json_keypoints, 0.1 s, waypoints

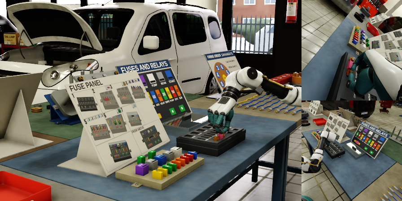R 538 -311 56, 11 9 -99, 77 62 14, 1, tips 17 35 106, 18 59 108, 7 44 68, -10 40 60, -21 39 55. Base. Camera 1090 1040 457, -21 -96 -19, -98 21 1
{"arm": {"points": [524.7, -321.7, 175.2, 529.3, -317.5, 54.9, 545.8, -304.3, 57.9], "thumb": [17.2, 34.8, 106.2], "index": [18.1, 58.8, 108.1], "middle": [6.8, 43.6, 68.0], "ring": [-9.9, 39.9, 60.2], "little": [-20.6, 39.4, 54.6]}, "base": [0.0, 0.0, 0.000]}

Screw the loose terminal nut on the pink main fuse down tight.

{"arm": {"points": [517.9, -310.8, 174.9, 525.6, -310.9, 54.8, 545.3, -312.3, 57.7], "thumb": [18.9, 45.4, 100.1], "index": [20.3, 46.5, 101.5], "middle": [6.8, 43.7, 63.5], "ring": [-9.9, 41.1, 56.8], "little": [-20.9, 39.9, 52.3]}, "base": [0.1, 0.1, 0.000]}
